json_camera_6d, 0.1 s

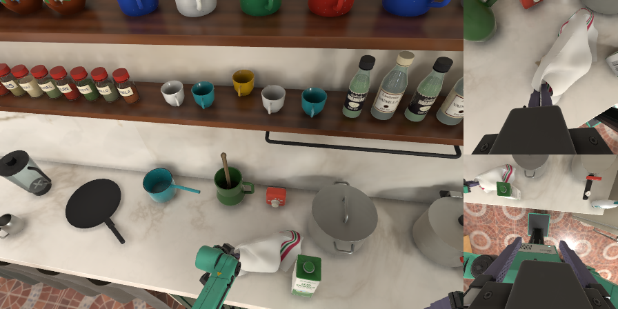R 373 267 469, 9 60 79, 98 9 -19, 80. L 13 358 1031, 34 26 91, 81 42 -42, 2. Camera 2076, -10 -60 -79
{"right": {"position": [0.373, 0.267, 0.469], "rotation": [0.187, -0.791, 0.583, 0.978, 0.093, -0.187], "gripper": 0.080}, "left": {"position": [0.013, 0.358, 1.031], "rotation": [0.485, -0.872, 0.069, 0.807, 0.416, -0.419], "gripper": 0.002}}

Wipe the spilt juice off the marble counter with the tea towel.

{"right": {"position": [0.373, 0.267, 0.469], "rotation": [0.186, -0.791, 0.582, 0.978, 0.093, -0.187], "gripper": 0.080}, "left": {"position": [-0.031, 0.354, 1.037], "rotation": [0.487, -0.871, 0.072, 0.808, 0.418, -0.415], "gripper": 0.003}}
